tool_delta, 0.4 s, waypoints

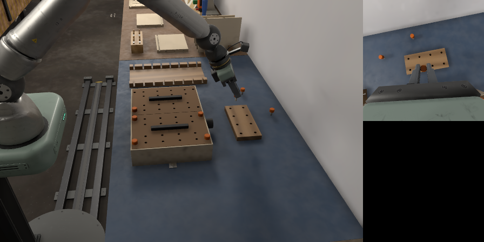R 195 568 915, 49 87 1, 1 0 -100, 16. Base. Camera 1458, 1 60 80, 100 -1 0

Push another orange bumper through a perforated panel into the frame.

R414500455500499500484
